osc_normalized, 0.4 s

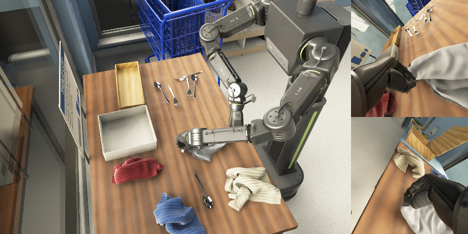R 339 163 869, 1 1 -100, 30 95 1, 0, tips 13 34 104, 18 46 105, 3 45 105, -10 40 103, -23 42 92. L 582 175 871, 1 -2 -100, -31 95 -2, 0, tips 13 -32 104, 18 -43 106, 4 -48 105, -10 -40 102, -24 -41 92. Base. Camera 789 919 1906, -14 -66 -74, -97 24 -3

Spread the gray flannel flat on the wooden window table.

[0.029, -0.055, 0.086, 0.041, 0.019, -0.028, 1.00, 0.000, 0.000, 0.000, 0.000, 0.000, 0.000, 0.000, 0.000, 0.000, 0.000, 0.000, 0.000, 0.000, 0.000, 0.000, 0.001, -0.002, 0.085, -0.030, 0.000, 0.042, 1.00, 0.000, 0.000, 0.000, 0.000, 0.000, 0.000, 0.000, 0.000, 0.000, 0.000, 0.000, 0.000, 0.000, 0.000, 0.000, 0.000, 0.000, 0.000]
